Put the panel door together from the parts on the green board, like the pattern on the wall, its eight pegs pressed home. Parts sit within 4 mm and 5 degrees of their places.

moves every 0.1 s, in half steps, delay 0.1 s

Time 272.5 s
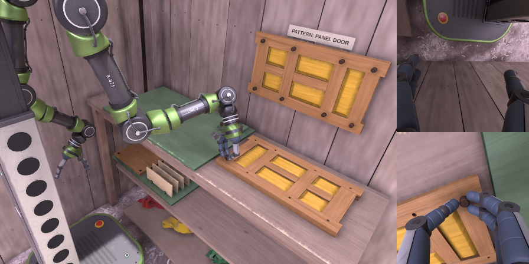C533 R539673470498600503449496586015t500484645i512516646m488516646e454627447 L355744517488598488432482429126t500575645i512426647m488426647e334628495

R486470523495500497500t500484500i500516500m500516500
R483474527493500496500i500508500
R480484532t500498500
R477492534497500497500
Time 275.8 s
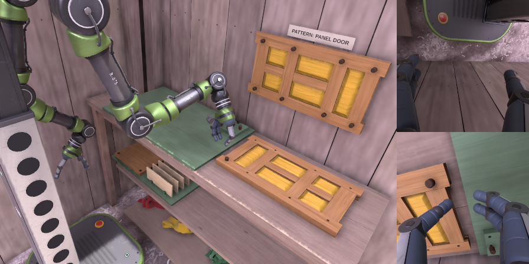C533 R534666486501600499438501579031t500476645i512524646m488523646e454626453 L355744517488598488432483429126t500575645i512426647m488426647e334628495

R513498651503428503500t500503501i500496501m500496501
R510500653504426501500t500502501i500496501m500497501
R510500646504428501500t500502499i500498499m500498499
R509500634504434501500t500512496i500491497m500491497
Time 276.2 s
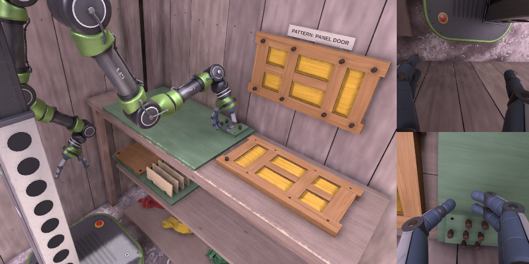C533 R537666512498600500411499546023t500480645i512520647m488520647e459622463 L355744517488598488432482429126t500575645i512426647m488426647e334628495

R506500609502448500500t500504499i500496499m500496499
R505500580502462500500t500508497i500493498m500493498
R503498546502476500500t500494503i500503502m500503502
R501498521
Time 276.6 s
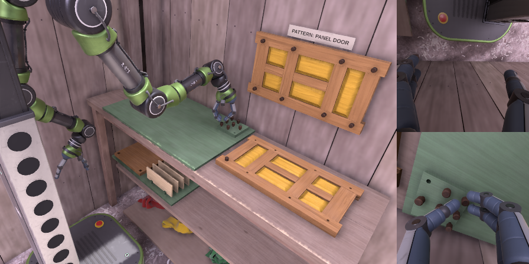C533 R538666532498600500401498516009t500488643i512514645m488514645e463617471 L355744517488598488432482429126t500575645i512426647m488426647e334628495

hold
hold
Rt500499500i500501500m500501500
hold
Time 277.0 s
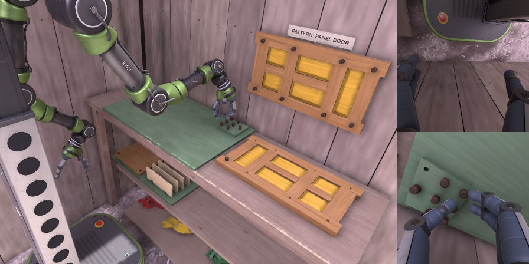C533 R539666534497600500401497511018t500482646i512517647m488517647e464616473 L355744517488598488432483429126t500575645i512426647m488426647e334628495

R500502498
R501510496
R501516496
R501520496
R499522496
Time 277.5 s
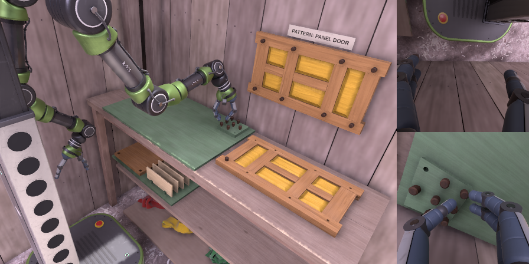C533 R539667534497600501401497511019t500481646i512518647m488517647e464616473 L355744517488598488432483429126t500575645i512426647m488426647e334628495

R499528498
R499528498500502500500
R499526498
R500518500
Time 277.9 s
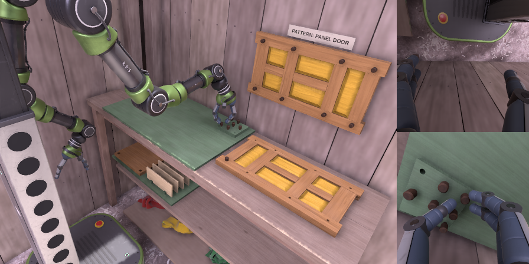C533 R539671534497600500401497511019t500481646i512518647m488517647e464616472 L355744517488598488432483429126t500575645i512426647m488426647e334628495

hold
hold
R499500498
hold
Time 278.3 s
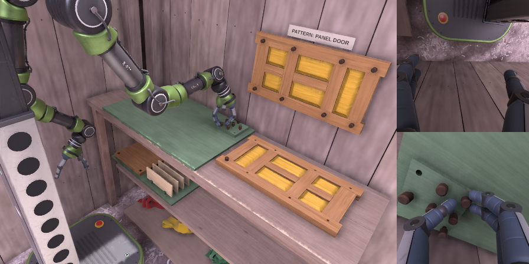C533 R539674534497600500401497512019t500481646i512518647m488517647e464616473 L355744517488598488432483429126t500575645i512426647m488426647e334628495

Rt500506500i500495500m500495500
hold
Rt500506500i500494500m500495500
Rt500506500i500494500m500494500
Rt500501500i500497500m500494500
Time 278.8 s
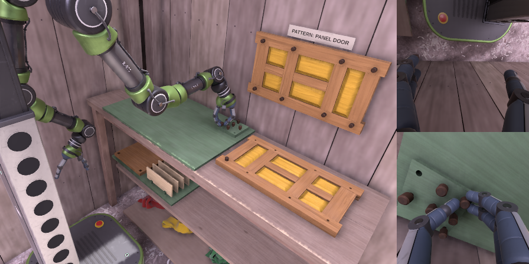C533 R539674534497600500401497512010t500487646i512513647m488513647e464616472 L355744517488598488432483429126t500575645i512426647m488426647e334628495

Rt500504498i500497498m500497498
Rt500511495i500492496m500493496
Rt500514494i500490496m500492496
hold
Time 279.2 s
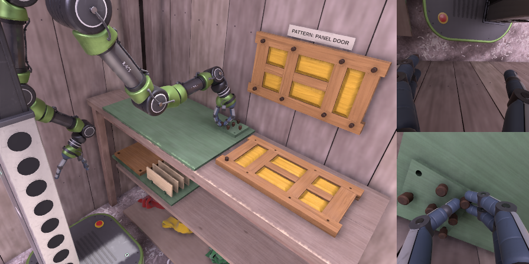C533 R539674534497600500401497512006t500488646i512512647m488511646e464616472 L355744517488598488432483429126t500575645i512426647m488426647e334628495

Rt500511495i500490496m500492497
Ri500489496
hold
hold
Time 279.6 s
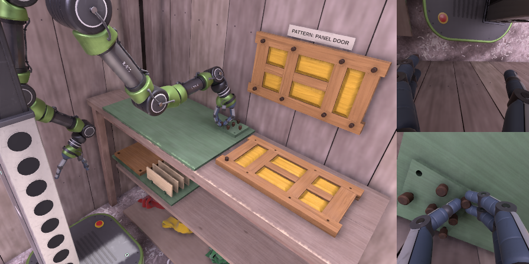C533 R539674534497600500401497512004t500490645i512512647m488510646e464616472 L355744517488598488432483429126t500575645i512426647m488426647e334628495

R498494500
R498486500
R498474500
R499464496
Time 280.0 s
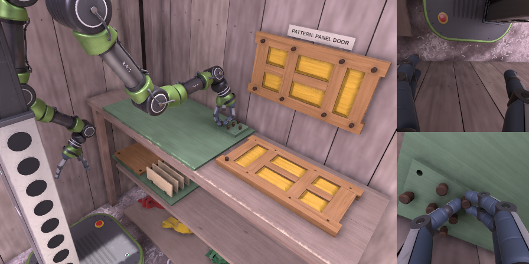C533 R539673534497600500401497512004t500490645i512512647m488510646e464616472 L355744517488598488432483429126t500575645i512426647m488426647e334628495

R502456482500502500500
R507454463500508500500
R516462428500516500500
R523472397500524500500
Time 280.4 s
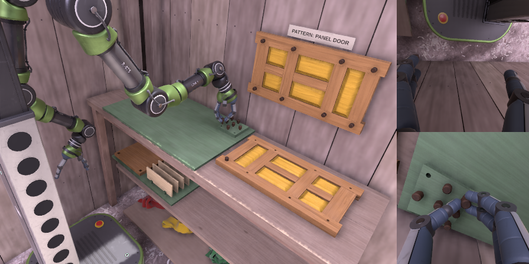C533 R539667532497600501401497513004t500490645i512512647m488510646e464617471 L355744517488598487432482429126t500575645i512426647m488426647e334628495

R530484367500530500500
R534492352500534500500i500488495
R534496344498536500500
R535498340498536500500i500487495m500492497
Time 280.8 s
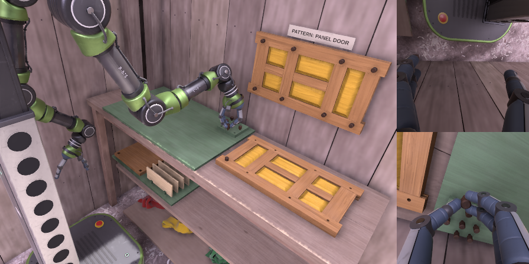C533 R544664514497600501404497527004t500490645i512512647m488510646e463620463 L355744517488598488432483429126t500575645i512426647m488426647e334628495

R535498340498536500500t500512494i500486494m500491496
R535498340500536500500t500513494m500490496
R535498340500536500500t500514493i500485493
R535500340498536500500i500484493m500489495
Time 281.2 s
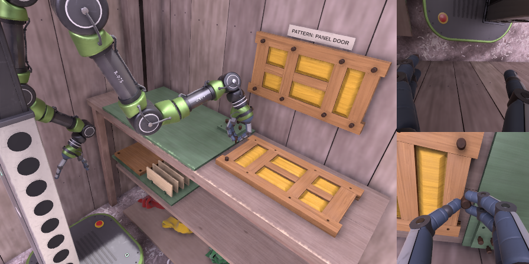C533 R550664488498600502411497546004t500490645i512512647m488510646e461623453 L355744517488598488432483429126t500575645i512426647m488426647e334628495

R534502346498536500500
R531506357498534500500
R524514384498528500500
R517524414498520500500
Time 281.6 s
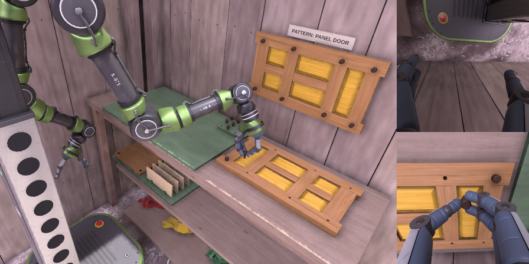C533 R556664461498600502423497564003t500490645i512512647m488510646e462624446 L355744517488598488432483429126t500575645i512426647m488426647e334628495

R510526449
R504524474
R500516490500502500500
hold
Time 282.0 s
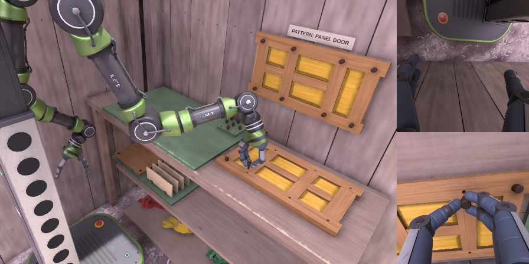C533 R558669452498600502428497569003t500490645i512512647m488510646e463624444 L355744517488598488432483429126t500575645i512426647m488426647e334628495

hold
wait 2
R498500500500500502500
R496504499501500504500
R496506499
